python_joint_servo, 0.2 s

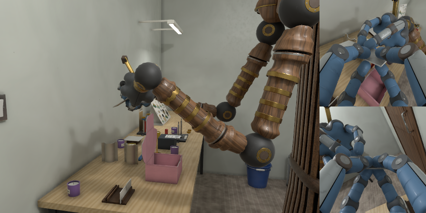R joints 17 21 -30 92 93 -73 97, 684 96 396, 6 100 -2, 24 -3 -97, 5, tips 0 -12 178, 12 -1 178, 0 12 178, -12 1 178. L joints 15 9 3 121 71 -93 113, 647 139 419, 45 -85 -28, -15 -38 91, 20, tips 0 20 178, 19 0 178, 0 -20 178, -20 0 178. Torso joints 524. Base. Camera 316 1092 514, 23 -96 -14, -97 -23 0
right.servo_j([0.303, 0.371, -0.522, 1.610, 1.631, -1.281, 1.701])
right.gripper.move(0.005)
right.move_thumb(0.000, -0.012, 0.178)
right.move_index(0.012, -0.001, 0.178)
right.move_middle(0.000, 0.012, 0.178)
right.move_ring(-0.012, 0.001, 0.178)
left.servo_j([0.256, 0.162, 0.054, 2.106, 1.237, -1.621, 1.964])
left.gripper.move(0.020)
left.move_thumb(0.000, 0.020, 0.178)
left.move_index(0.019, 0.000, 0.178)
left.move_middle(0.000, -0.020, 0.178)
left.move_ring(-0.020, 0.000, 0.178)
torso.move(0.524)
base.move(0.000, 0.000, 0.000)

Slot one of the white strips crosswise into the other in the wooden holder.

right.gripper.move(0.000)
right.move_thumb(0.000, -0.004, 0.173)
right.move_index(-0.001, 0.001, 0.170)
right.move_middle(0.000, -0.001, 0.170)
right.move_ring(0.002, -0.001, 0.169)
left.servo_j([0.256, 0.162, 0.054, 2.106, 1.236, -1.622, 1.965])
left.gripper.move(0.044)
left.move_thumb(0.000, 0.032, 0.179)
left.move_index(0.032, 0.000, 0.179)
left.move_middle(0.000, -0.032, 0.179)
left.move_ring(-0.032, 0.000, 0.179)
